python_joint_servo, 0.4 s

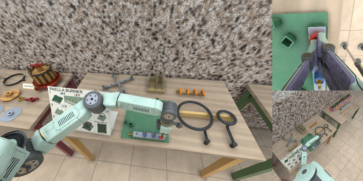R joints 37 104 99 61 74 90 -5, 478 -598 72, 0 1 -100, -100 2 0, 0. Torso joints 612. Base. Camera 141 -511 785, 68 12 -72, 14 -99 -3
arm.servo_j([0.647, 1.812, 1.721, 1.056, 1.285, 1.572, -0.090])
arm.gripper.move(0.000)
torso.move(0.612)
base.move(0.000, 0.000, 0.000)

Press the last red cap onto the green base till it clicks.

arm.servo_j([0.560, 1.846, 1.693, 1.035, 1.263, 1.619, 0.009])
arm.gripper.move(0.043)
